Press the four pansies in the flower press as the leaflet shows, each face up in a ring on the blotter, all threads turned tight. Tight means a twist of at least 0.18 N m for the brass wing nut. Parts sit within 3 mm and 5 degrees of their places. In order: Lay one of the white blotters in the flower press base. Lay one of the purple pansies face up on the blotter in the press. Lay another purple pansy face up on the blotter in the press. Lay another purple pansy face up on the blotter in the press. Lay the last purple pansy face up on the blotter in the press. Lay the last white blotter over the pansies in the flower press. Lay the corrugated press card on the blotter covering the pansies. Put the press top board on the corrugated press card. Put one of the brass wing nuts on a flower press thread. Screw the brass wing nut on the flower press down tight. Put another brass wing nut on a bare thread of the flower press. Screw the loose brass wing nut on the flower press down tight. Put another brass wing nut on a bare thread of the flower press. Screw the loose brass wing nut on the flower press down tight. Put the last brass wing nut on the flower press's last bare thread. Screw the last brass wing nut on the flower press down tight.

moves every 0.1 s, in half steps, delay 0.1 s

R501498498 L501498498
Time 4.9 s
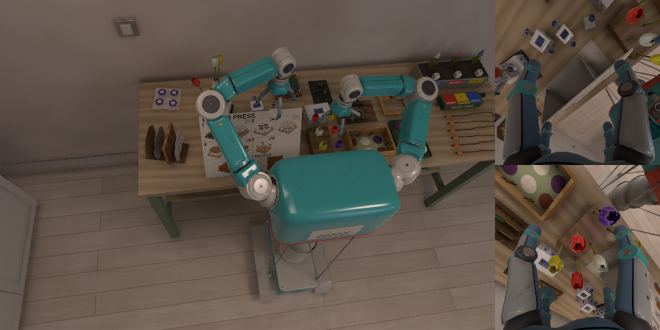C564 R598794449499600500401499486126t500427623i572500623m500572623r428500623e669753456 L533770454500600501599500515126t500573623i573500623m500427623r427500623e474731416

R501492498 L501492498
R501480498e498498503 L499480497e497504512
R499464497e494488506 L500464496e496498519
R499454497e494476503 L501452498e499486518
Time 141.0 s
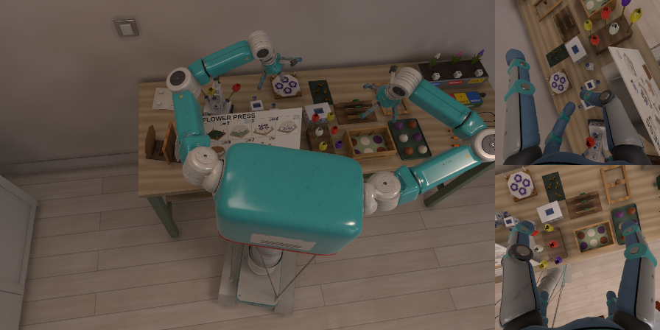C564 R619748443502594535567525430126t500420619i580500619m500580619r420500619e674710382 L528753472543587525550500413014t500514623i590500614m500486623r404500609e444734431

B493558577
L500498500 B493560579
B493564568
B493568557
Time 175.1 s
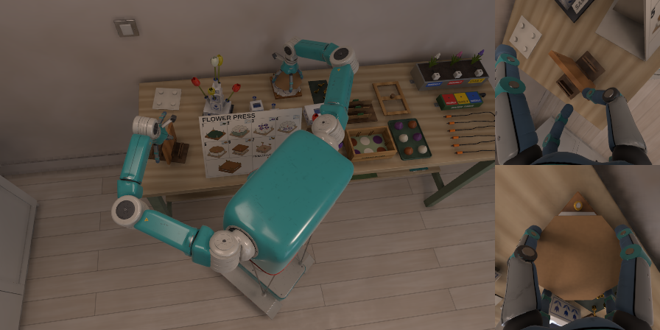C564 R557832535502600501598498518126t500429623i573500622m500574622r429500623e598748484 L421795422504593537600500490024t500519623i596500609m500481623r404500608e417756330

Rt499506502i490497504m498493503r511497503
Rt499506502i490497503m498493502r512497503
R501504498t499506502i490497503m498493502r512497503 L502510508
R500514500501500503500t499506502i490497503m498494502r511497503 L501534522500502500500
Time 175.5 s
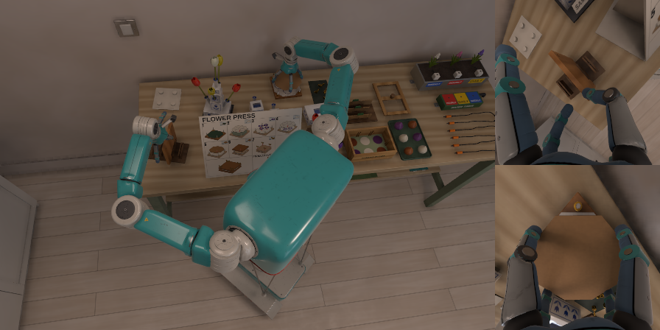C564 R557832535502600501598498518126t500429624i573500623m500573623r429500623e598748484 L421795422504593537600500490024t500519623i596500609m500481623r404500608e417756330

R502524501i490497503m498494502r511497503 L503552530
R500530500i490497503m498494502r511497503 L504558528
R501530498t499506502i490497503m498493503r511497503 L503550518
R501528498t499506502i490497503m498493503r511497503 L500540507
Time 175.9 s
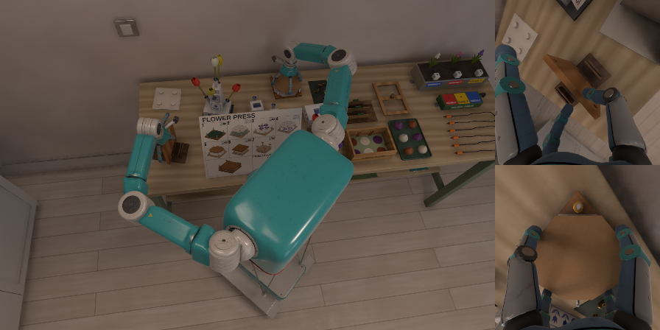C564 R556838535501600501598499518126t500429624i573500622m500574622r429500623e597750485 L421807428504593537599500489024t500519623i596500609m500481623r404500608e419761336

R501520498t500503501i495499502m499497501r506499502 L502526501t500496500m500504500
R501508498t500501500i500500501m500500499r500500501 L503510499
Rt500498499i502500500m500501499r499500500 Lt500495500m500505500
Rt500497499i502500499m500503499r498500500 Lt500496500m500505500
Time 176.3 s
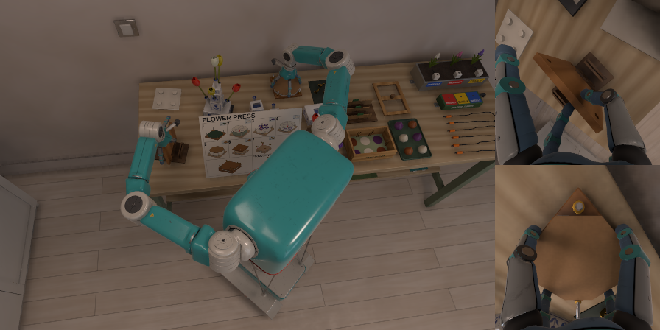C564 R556842535501600501598499518126t500428623i575500622m500575622r427500623e596753485 L421812429504593537599500489017t500515623i596500609m500485623r404500608e420765337

Rt500496498i503500498m500504498r497500498 Lt500496500m500505500
Rt500493496i506500496m500506497r493500496 Lt500496500m500505500
Rt500495497i505500497 Lt500495500m500505500
Ri503500498m500502498 Lt500494497m500509495r501500501
